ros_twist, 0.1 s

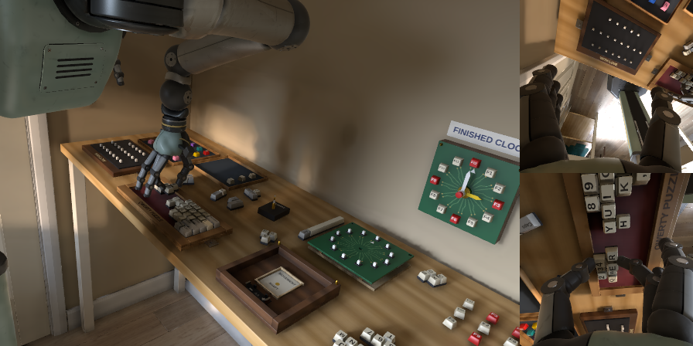R 404 -11 869, -3 0 -100, -95 32 3, 28, tips 0 -24 145, 23 77 145, 0 22 147, -23 77 145. L 476 321 1082, 0 0 -100, 0 -100 0, 126, tips 0 76 145, 23 -74 147, 0 -74 147, -23 -74 147. Base. Camera -318 -627 1317, 82 41 -39, 49 -86 12

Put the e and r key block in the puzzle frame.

right_twist: {linear: {x: 0.002, y: 0.000, z: -0.032}, angular: {x: 0.00, y: 0.00, z: 0.00}}
right_gripper: {position: 0.014}
right_thumb: {thumb_x: 0.000, thumb_y: 0.000, thumb_z: 0.000}
right_index: {index_x: 0.000, index_y: 0.000, index_z: 0.000}
right_middle: {middle_x: 0.000, middle_y: 0.000, middle_z: 0.000}
right_ring: {ring_x: 0.000, ring_y: 0.000, ring_z: 0.000}
left_twist: {linear: {x: 0.000, y: 0.000, z: 0.000}, angular: {x: 0.00, y: 0.00, z: 0.00}}
left_gripper: {position: 0.126}
left_thumb: {thumb_x: 0.000, thumb_y: 0.000, thumb_z: 0.000}
left_index: {index_x: 0.000, index_y: 0.000, index_z: 0.000}
left_middle: {middle_x: 0.000, middle_y: 0.000, middle_z: 0.000}
left_ring: {ring_x: 0.000, ring_y: 0.000, ring_z: 0.000}
cmd_vel: {linear: {x: 0.000, y: 0.000}, angular: {z: 0.00}}
